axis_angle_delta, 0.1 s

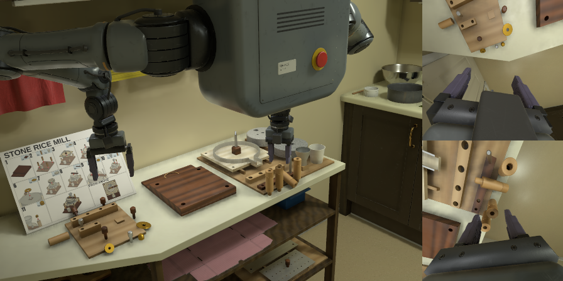R 330 -356 138, 0 0 -100, -85 -52 0, 52. L 385 265 271, 0 0 -100, -48 -88 0, 94. Base. Camera -647 611 776, 77 -52 -37, -58 -81 -6

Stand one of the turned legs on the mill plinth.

right position: 0.0 0.1 -2.3; rotation: 0.00 0.00 -1.00 0.5
base: 0.0 0.0 0.0
